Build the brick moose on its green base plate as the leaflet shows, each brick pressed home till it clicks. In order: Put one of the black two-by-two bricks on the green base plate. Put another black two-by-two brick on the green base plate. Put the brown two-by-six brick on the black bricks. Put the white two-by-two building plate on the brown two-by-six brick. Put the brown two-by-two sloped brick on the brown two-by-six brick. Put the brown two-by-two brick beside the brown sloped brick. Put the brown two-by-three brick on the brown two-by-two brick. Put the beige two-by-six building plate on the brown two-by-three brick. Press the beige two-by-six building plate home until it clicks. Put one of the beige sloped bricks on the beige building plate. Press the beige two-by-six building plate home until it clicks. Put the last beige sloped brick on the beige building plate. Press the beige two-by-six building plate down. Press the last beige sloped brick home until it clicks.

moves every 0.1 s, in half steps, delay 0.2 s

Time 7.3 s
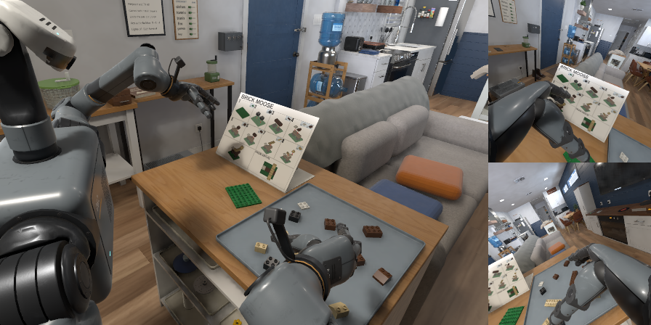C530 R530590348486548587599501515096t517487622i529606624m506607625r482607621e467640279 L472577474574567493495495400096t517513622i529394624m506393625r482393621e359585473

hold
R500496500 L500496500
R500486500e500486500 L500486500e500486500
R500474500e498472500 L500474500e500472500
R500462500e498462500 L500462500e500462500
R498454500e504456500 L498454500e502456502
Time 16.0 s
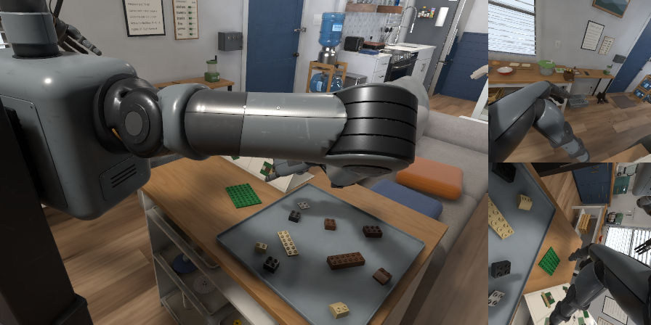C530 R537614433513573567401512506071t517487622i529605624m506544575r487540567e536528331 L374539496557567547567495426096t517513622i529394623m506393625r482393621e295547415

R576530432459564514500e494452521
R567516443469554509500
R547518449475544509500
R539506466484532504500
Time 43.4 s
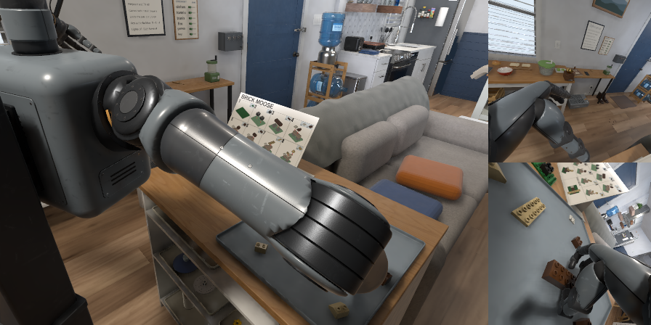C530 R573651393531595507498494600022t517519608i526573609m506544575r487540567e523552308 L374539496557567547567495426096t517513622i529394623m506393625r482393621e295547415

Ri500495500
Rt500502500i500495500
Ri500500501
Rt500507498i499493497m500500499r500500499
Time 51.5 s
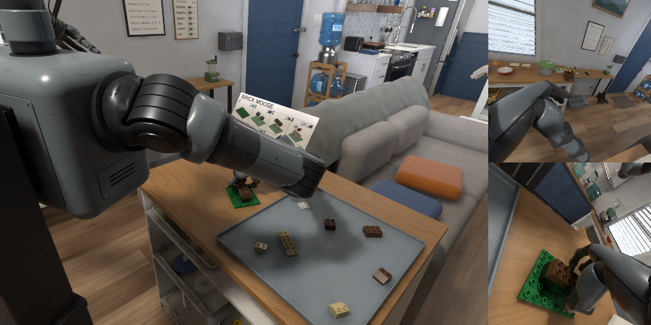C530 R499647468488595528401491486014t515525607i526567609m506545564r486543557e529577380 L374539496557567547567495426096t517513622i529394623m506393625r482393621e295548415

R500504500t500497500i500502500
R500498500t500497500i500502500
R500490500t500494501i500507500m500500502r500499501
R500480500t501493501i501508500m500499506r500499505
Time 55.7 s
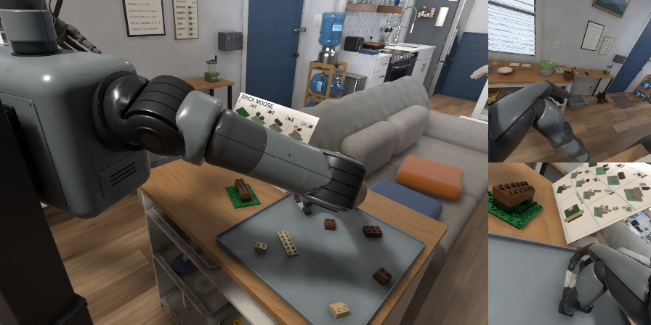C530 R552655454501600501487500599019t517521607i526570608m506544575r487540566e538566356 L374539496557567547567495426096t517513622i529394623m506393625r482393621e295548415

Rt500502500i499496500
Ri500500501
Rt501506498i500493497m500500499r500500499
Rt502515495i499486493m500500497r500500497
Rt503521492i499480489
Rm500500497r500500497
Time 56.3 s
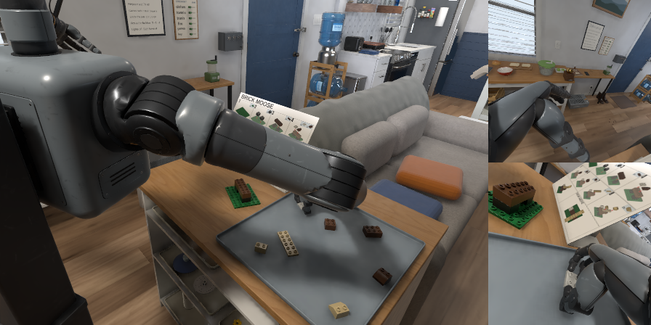C530 R552655454501600500487500599015t517524607i526566608m506544575r487540566e538566356 L374539496557567547567495426096t517513622i529394623m506393625r482393621e295548415

Rt503522491i498478488m500500497r500500497
R500496500m500500497r500500497
R500488500m500500497r500500497
R500474500m500500497r500500497
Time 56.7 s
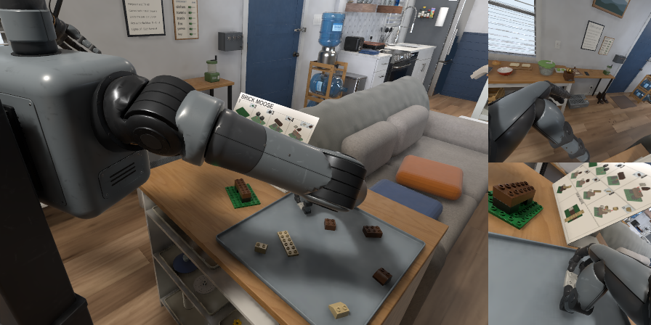C530 R552655454501600500487500599014t517524608i526566609m506544570r487540562e538566356 L374539496557567547567495426096t517513622i529394623m506393625r482393621e295548415

R496462500500496500500
R484456502504488498500m500500497r500501498
R466454505508478495500
R447460509511464491500t504523489m500500497r500501499
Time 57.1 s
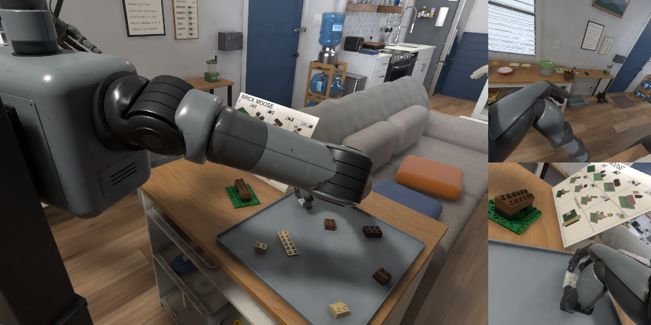C530 R551648454502600502483499599014t516524608i526566609m506544567r487540559e539561354 L374539496557567547567495426096t517513622i529394623m506393625r482393621e295548415

R429466515515448486500
R414472523516436482500m500501498r500501499
R406474529514430481500
R407480537508428483500
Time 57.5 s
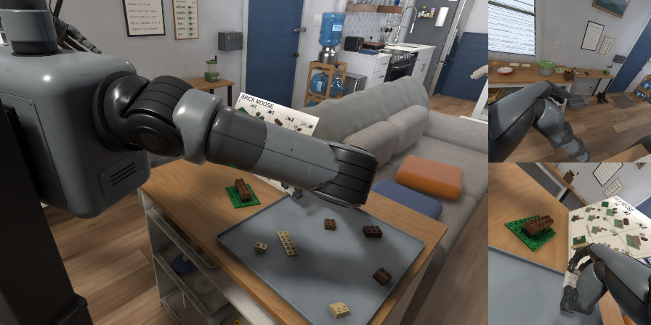C530 R539640456508599512455493589014t516525608i526566609m506544564r487541558e539560351 L374539496557567547567495426096t517513622i529394623m506393625r482393621e295548415

R412484543501428488500
R416492547489430493500
R416498549480430498500
R419504550474430503500
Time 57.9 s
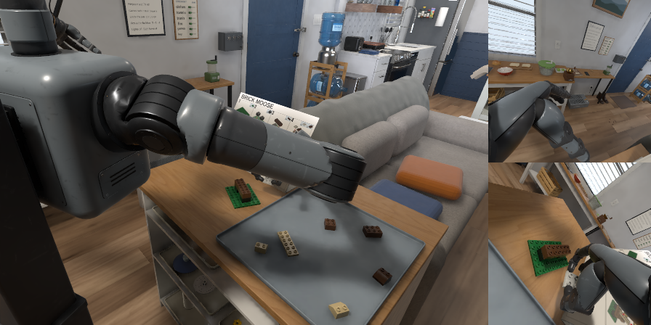C530 R519636465510597522415497552014t516525608i526566609m506545563r487542557e539564360 L374539496557567547567495426096t517513622i529394623m506393625r482393621e295548415

R422506546472434505500
R433508537477446506500
R450510527484460506500
R471512515490476503500
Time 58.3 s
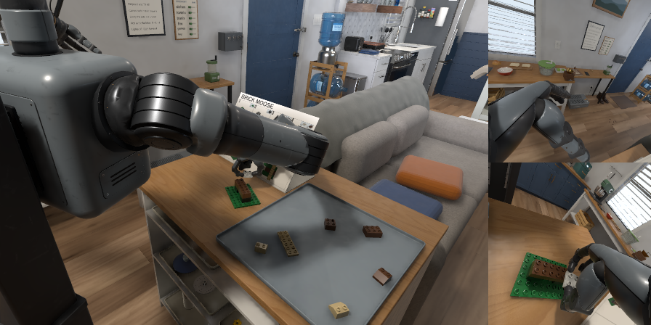C530 R502637475500600506400500503014t516525608i526566609m506545563r487542557e530568388 L374539496557567547567495426096t517513622i529394623m506393625r482393621e295548415

R486512505496490500500
R496508500
hold
hold
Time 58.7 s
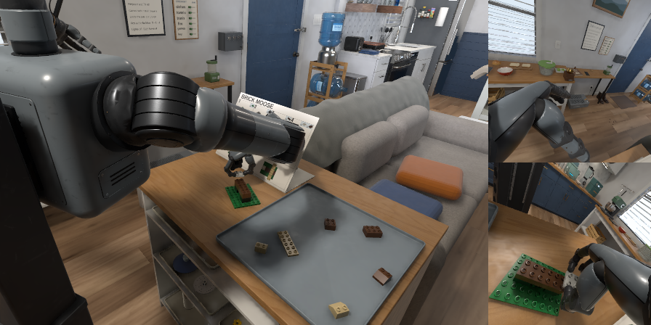C530 R496640477498600500401498488014t516525609i526566609m506545563r487542557e521569402 L374539496557567547567495426096t517513622i529394623m506393625r482393621e295548415

hold
hold
R500504500503498494500
R500510498505496489500
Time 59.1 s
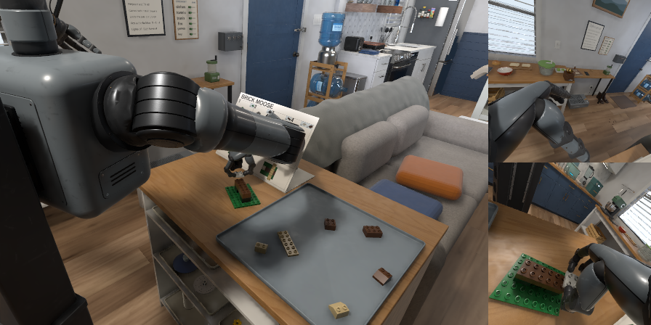C530 R496640477498600500401498488014t516525609i526566609m506545563r487542557e521569402 L374539496557567547567495426096t517513622i529394623m506393625r482393621e295548415

R500512498505496491500
R500514500503496494500
R498512500
R498506500
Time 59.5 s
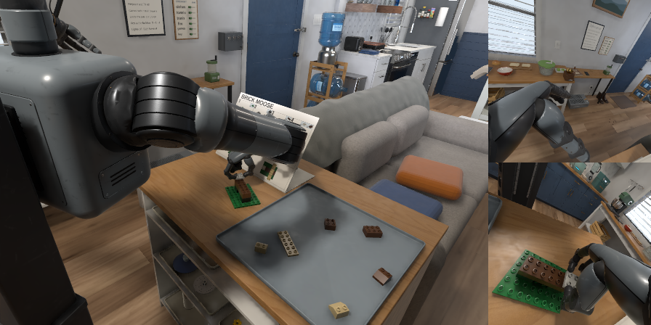C530 R496642477504600503401504486014t516525609i526566609m506545563r487542557e522569401 L374539496557567547567495426096t517513622i529394623m506393625r482393621e295548415

R500504498
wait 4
R500500500
R500498498
hold
R500498498500502500500
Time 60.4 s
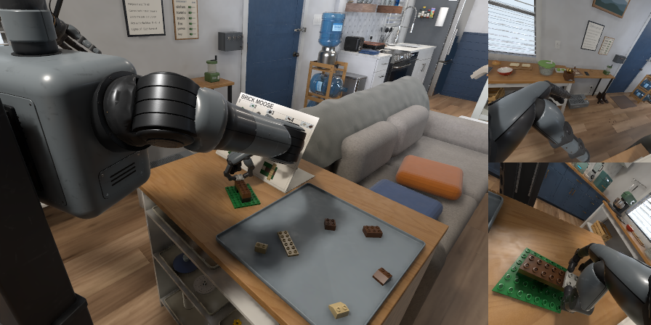C530 R496643477504600504401505485014t516525609i526566609m506545563r487542557e521569401 L374539496557567547567495426096t517513622i529394623m506393625r482393621e295548415

R500502498
R500504500
R500504500
hold
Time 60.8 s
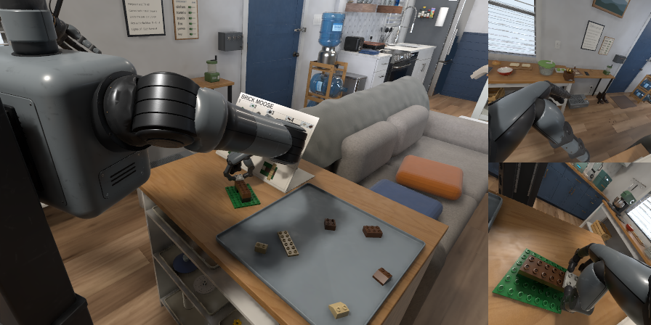C530 R496643477505600504401505486014t516525609i526566609m506545563r487542557e522569401 L374539496557567547567495426096t517513622i529394623m506393625r482393621e295548415

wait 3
R500506500
R500510500
R500512500
R500514500
hold
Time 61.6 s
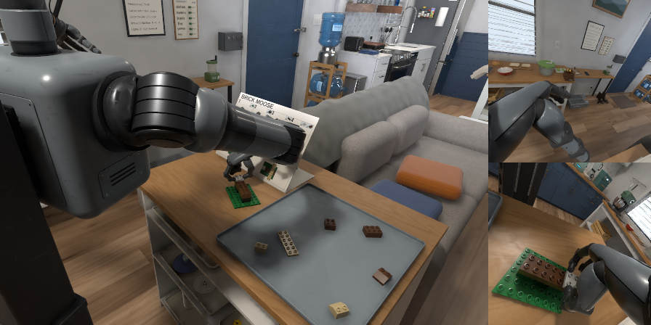C530 R496644477505600504401505486014t516525608i526566609m506545563r487542557e521570401 L374539496557567547567495426096t517513622i529394623m506393625r482393621e295548415

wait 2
R500508500
R500506500t504517493i498483491
R500504500t501506498i499494498
R500502500t500499500i500501500
Rt500498500
Rt500497500i500502500
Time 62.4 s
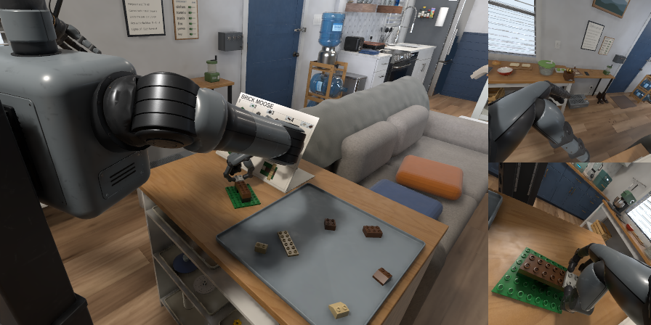C530 R496644477505600504401505486014t516525608i526566609m506545563r487542557e521570401 L374539496557567547567495426096t517513622i529394623m506393625r482393621e295548415

R500498500t500497500i500503500
R500490500t500494500i501507500m500500502r500499501
R500482500t501493500i501509500m500499505r500499505
R502476498t501495500m500500506
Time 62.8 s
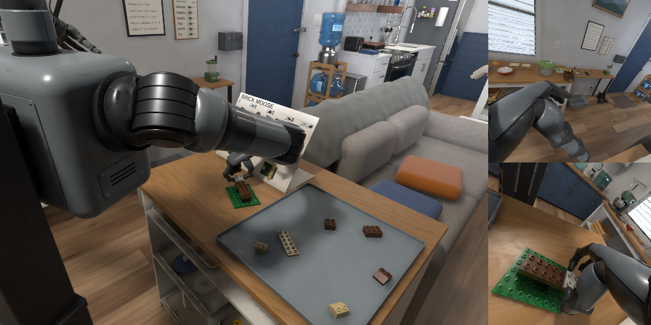C530 R496644477505600503401505486019t516522608i526569609m506545563r487542557e521570401 L374539496557567547567495426096t517513622i529394623m506393625r482393621e295548415

R504470496502502500500i500503499m500500506r500499506
R511468489504504500500t501500499m500500506r500499505
R525472473510510499500m500499505r500499504
R544476455516516496500m500499504r500500503
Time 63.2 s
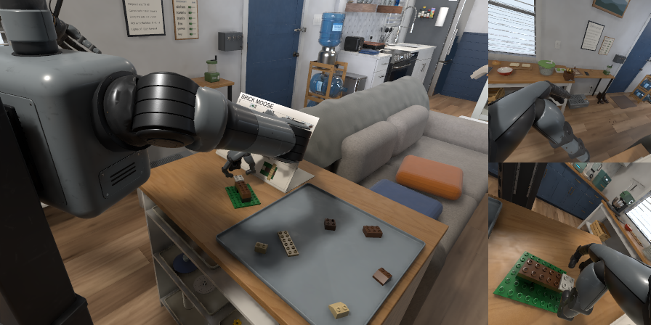C530 R496638477505600505401505487028t517516608i527576609m506545570r487541563e524568400 L374539496557567547567495426096t517513622i529394623m506393625r482393621e295548415

R564484435520524496500e557486384
R578488420522530498500e551482364
R586492411520534498500
R587494409516534498500
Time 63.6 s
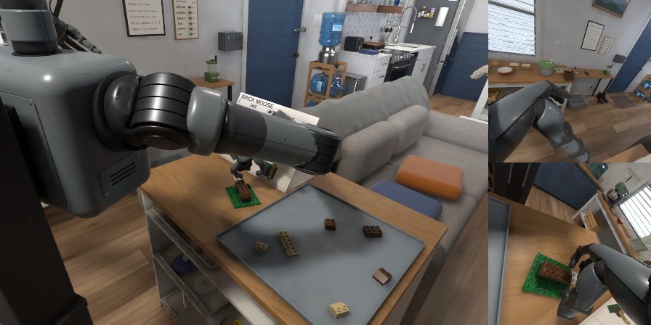C530 R507634466509598516400509502027t517516607i527576609m506544575r487540567e534564382 L374539496557567547567495426096t517513622i529394623m506393625r482393621e295548415

R588500411512534499500
R588502413508534499500
R590504413502536502500
R590504411500536502500
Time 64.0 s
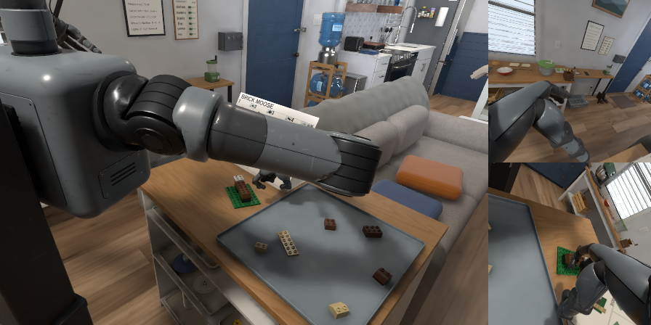C530 R527633447516596524405509529027t517516607i527576609m506544575r487540567e541556353 L374539496557567547567495426096t517513622i529394623m506393625r482393621e295548415

R590506411500536500500
R590506413500536500500
R590506415502534500500
R590508413502534500500
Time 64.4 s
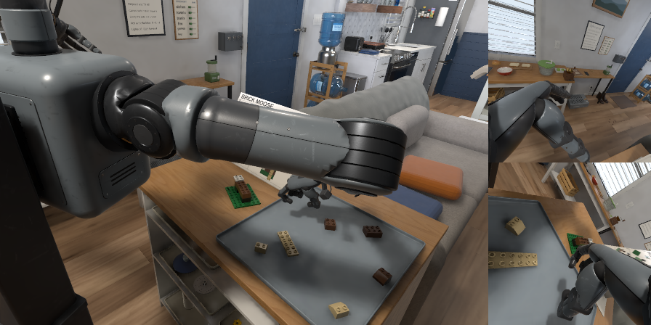C530 R549634425522596519418507557027t517516607i527576609m506544575r487540567e538541334 L374539496557567547567495426096t517513622i529394623m506393625r482393621e295548415

R590510413502536500500
R590510413504536500500
R590514411506536501500
R588516413508534501500
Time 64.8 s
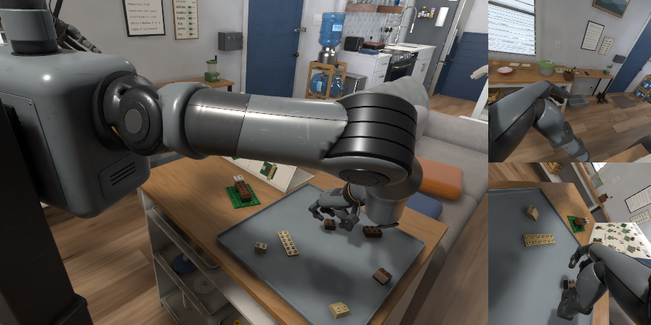C530 R569635406525596514436505577027t517516607i527576609m506544575r487540567e535533327 L374539496557567547567495426096t517513622i529394623m506393625r482393621e295548415

R584520417510532503500
R577524422510530503500
R560528438508524503500
R544530457506516503500
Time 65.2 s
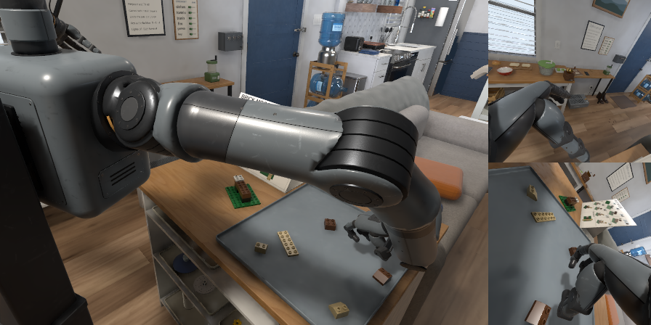C530 R587639388526595515456498590027t517516607i527576609m506544575r487540567e532540320 L374539496557567547567495426096t517513622i529394623m506393625r482393621e295548415

R524524480504508502500
R509518493502504500500
R502510498
hold
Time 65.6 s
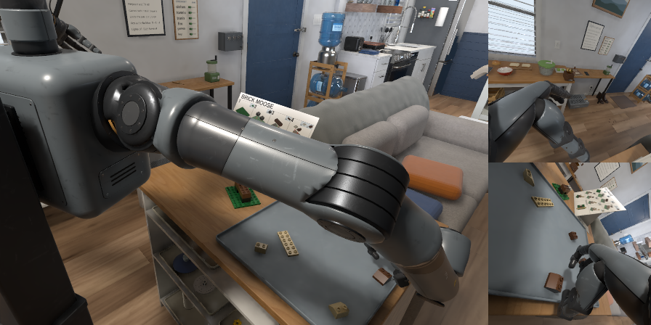C530 R594645382526595517464494593027t517516607i527576609m506544575r487540567e531548319 L374539496557567547567495426096t517513622i529394623m506393625r482393621e295548415

hold
hold
hold
R500506502
R500514502
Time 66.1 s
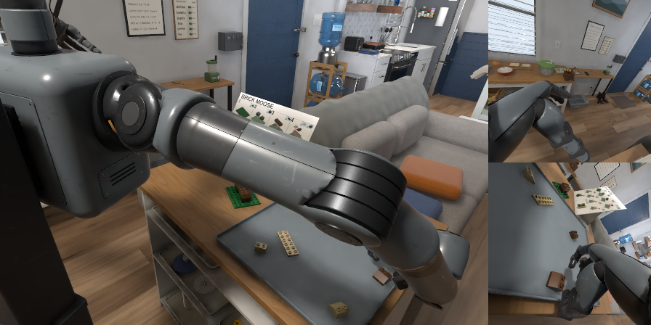C530 R594645381526595517464494593027t517516607i527576609m506544575r487540567e531548319 L374539496557567547567495426096t517513622i529394623m506393625r482393621e295548415

R500522502
R500526502t500503500i500498500
R500522500t500505500i500495500
R500516500
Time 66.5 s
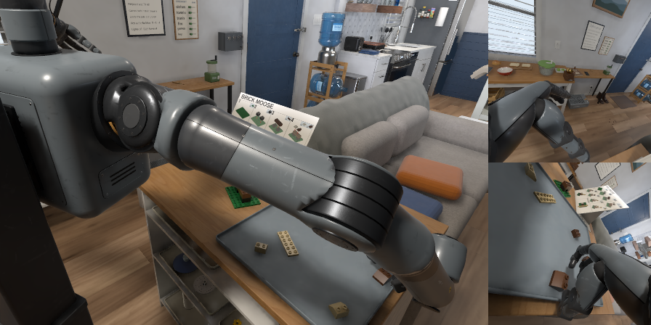C530 R594649382526595516464494593027t517516607i527576609m506544575r487540567e531551320 L374539496557567547567495426096t517513622i529394623m506393625r482393621e295548415

Rt500504500i500495500
Ri500495500
Rt500502500
Rt500502500i500496500
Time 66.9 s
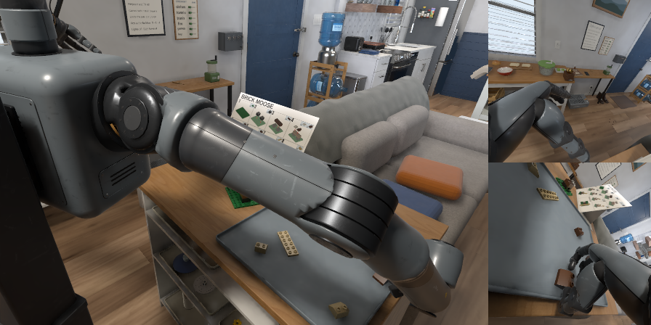C530 R594651382526595517464494593019t517521607i526570609m506544575r487540567e531554321 L374539496557567547567495426096t517513622i529394623m506393625r482393621e295548415

Rt500503500i500495500
Rt500502499i500497499
Rt501511497i499490495m500500497r500500497
Rt502519493i499483490
Rt503521492i499481489m500500497r500500497
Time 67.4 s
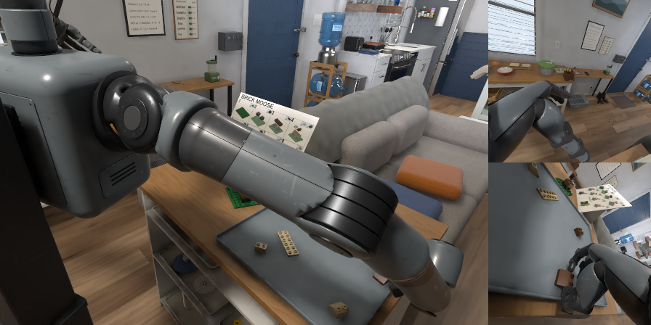C530 R594651382526595517464494593015t517523608i526566609m506544575r487540567e531554320 L374539496557567547567495426096t517513622i529394623m506393625r482393621e295548415

Rt503523490i498479488m500500497r500500497
Rm500500497r500500497
R500496500t503523490m500500497r500500497
R500488500m500500497r500500497
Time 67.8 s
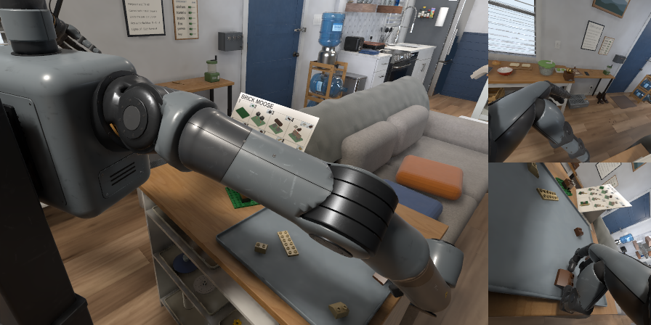C530 R594651382526595516464494593014t517524608i526566609m506544571r487540563e531554320 L374539496557567547567495426096t517513622i529394623m506393625r482393621e295548415

R500478500
R498468502500502500500i498478487m500500497r500501497
R493462509500512502500
R482462520502522504500m500500497
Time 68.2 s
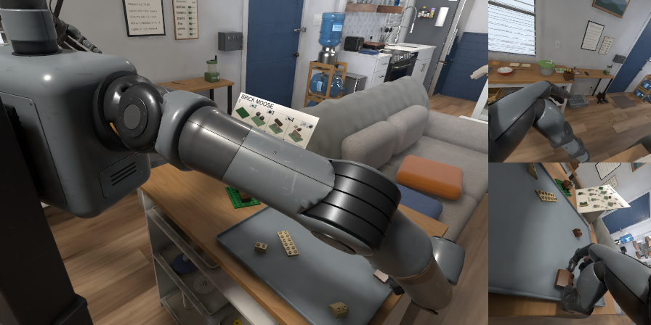C530 R594649382526595516464494593014t516525608i526566609m506544568r487540560e531552320 L374539496557567547567495426096t517513622i529394623m506393625r482393621e295548415

R468468537507536505500m500501498r500501499
R457474553509550505500
R446476566513562507500
R437478573517570508500
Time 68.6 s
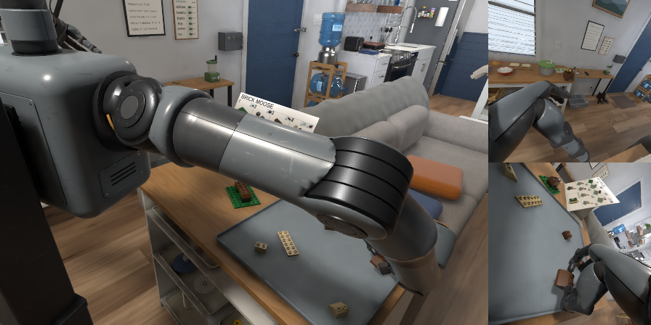C530 R590641386526595514480491598014t516525608i526566609m506544565r487541557e530542316 L374539496557567547567495426096t517513622i529394623m506393625r482393621e295548415

R431480579521572510500
R428482586523570510500e437636472
R425484590523568512500e438652504
R421488594523564514500e441652536
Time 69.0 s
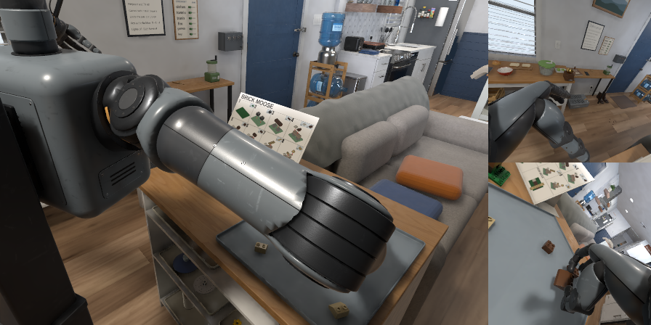C530 R576637402526596511530481593014t515525608i526565609m506545564r487542557e520553305 L374539496557567547567495426096t517513622i529394623m506393625r482393621e295548415

R415490595521558514500e448638563
R411490593519554514500t506523489m500500499r500501499e452622583
R408492589518548514500e455606595
R406494586514542515500e458588603
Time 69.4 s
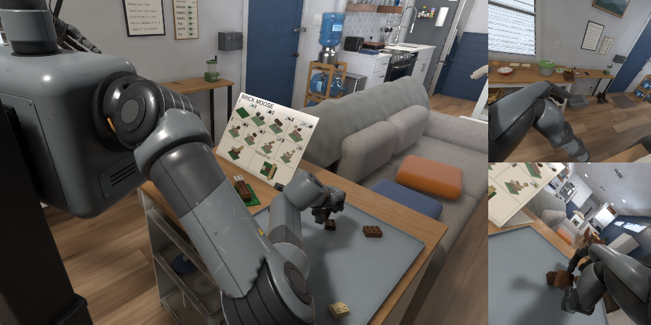C530 R559634421522596516572473564014t515525609i526565609m506545564r487542557e508584311 L374539496557567547567495426096t517513622i529394623m506393625r482393621e295548415

R404494584508536515500e461572612
R401496580499532514500e462558622
R399500578487530511500e463544636
R395502577475526509500e463528650
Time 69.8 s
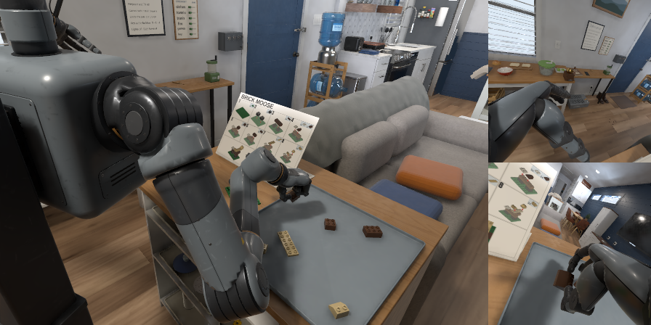C530 R536632443517597519592478531014t515524609i526565609m506545563r486543556e496607340 L374539496557567547567495426096t517513622i529394623m506393625r482393621e295548415

R394506571460520506500
R400510564452516505500t506524488i498480488
R417512554454512503500
R440516540464508502500e455480595
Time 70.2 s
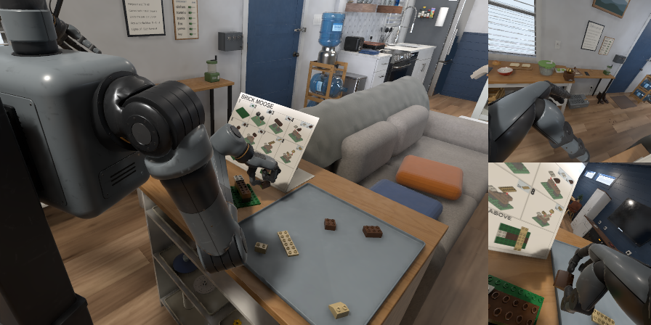C530 R516632456514599500597487518014t515524609i526565609m506545563r486543556e490611364 L374539496557567547567495426096t517513622i529394623m506393625r482393621e295548415

R464516522478504500500e463486554
R483514508488502501500e480494524
R496508500e493498507
hold
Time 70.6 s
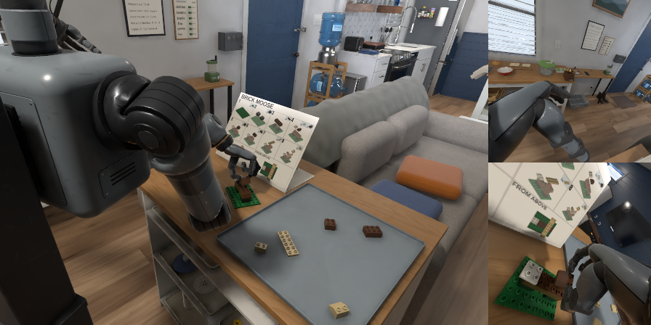C530 R501635465513595472599491514014t516525609i526565609m506545563r486543556e480607386 L374539496557567547567495426096t517513622i529394623m506393625r482393621e295548415

hold
hold
hold
R500500500
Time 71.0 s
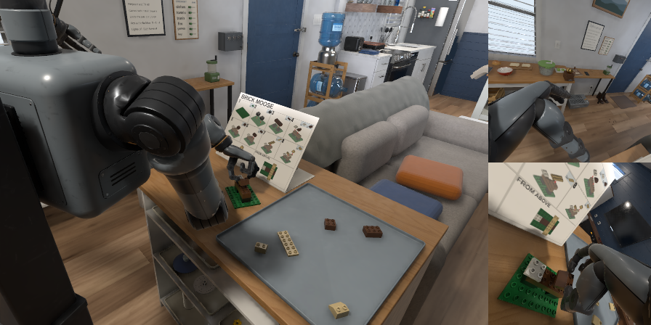C530 R501636465512595470599492514014t516525609i526565609m506545563r486543556e479607387 L374539496557567547567495426096t517513622i529394623m506393625r482393621e295548415

Rt507524487
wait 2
R500500502504498504500
R500498502509498509500
R502498502514500515500
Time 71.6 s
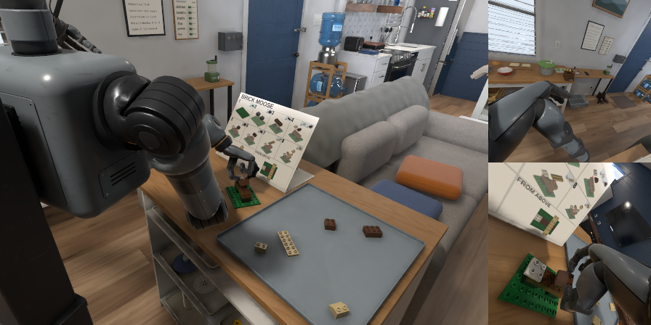C530 R501636465512595471599492514014t516525609i526565609m506545563r486543556e479607387 L374539496557567547567495426096t517513622i529394623m506393625r482393621e295548415

R502500502516498519500
R500500502514498517500
R500498502511498511500
R500500500507500505500
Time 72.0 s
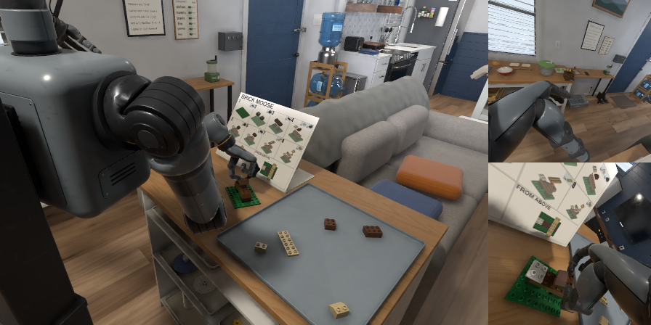C530 R501636466502598479599501515014t516525609i526566610m506545563r486543556e479608384 L374539496557567547567495426096t517513622i529394623m506393625r482393621e295548415

R500500500
hold
hold
hold
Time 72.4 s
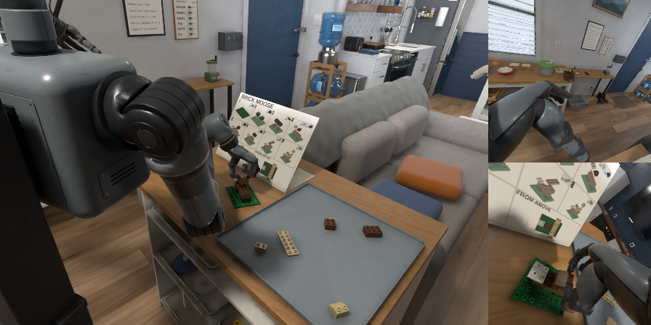C530 R500636466497599485599505515014t516525609i526566610m506545563r486543556e478609382 L374539496557567547567495426096t517513622i529394623m506393625r482393621e295548415

R498504498502498500500
R498510496504494498500
R500514496
R500512500502498498500
R500510500
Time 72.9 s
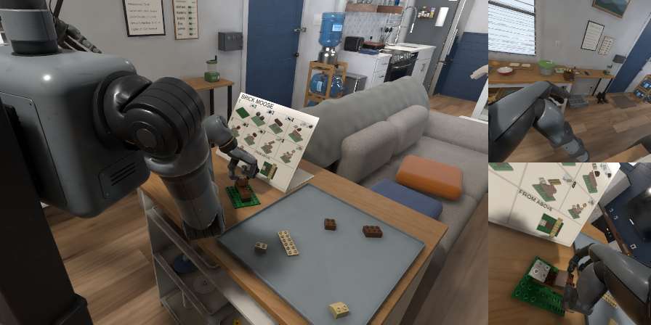C530 R500638466499599486598504518014t516525609i526566610m506545563r486543556e478609380 L374539496557567547567495426096t517513622i529394623m506393625r482393621e295548415

R500508500
hold
hold
hold
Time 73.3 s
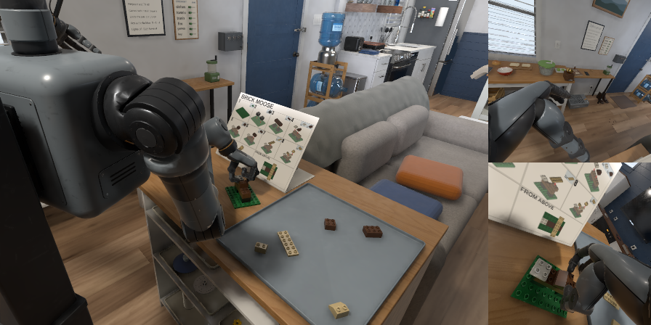C530 R500639466499599487598503518013t516525609i526566610m506545563r486543556e478610379 L374539496557567547567495426096t517513622i529394623m506393625r482393621e295548415

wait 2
R500506500
R500510500
R500514500
R500516500
R500518500
R500520500
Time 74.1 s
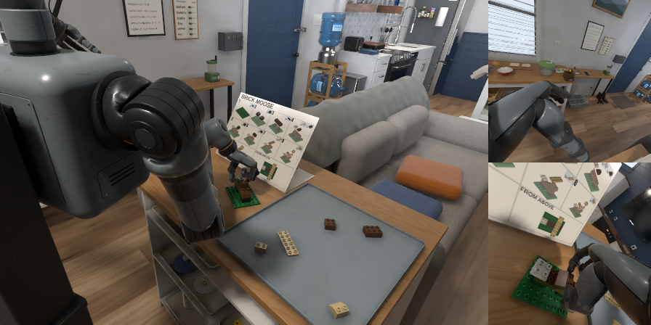C530 R500640466499599487598503518013t516525609i526566610m506545563r486543556e478610379 L374539496557567547567495426096t517513622i529394623m506393625r482393621e295548415

hold
Rt504522489i498478487
hold
hold
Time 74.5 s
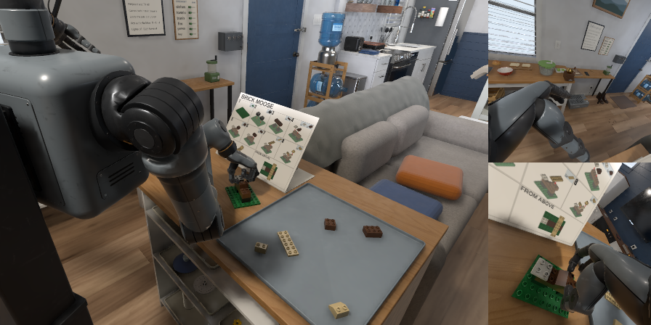C530 R500640466500599488598502518013t516525608i526566609m506545563r486543556e478610379 L374539495557567548567495426096t517513622i529394623m506393625r482393621e295548415

R500514500
R500508500t503517493i499483491
R500504500t501506498i500494498
R500502500t500499500i500501500
Rt500499500
Rt500498500i500503500
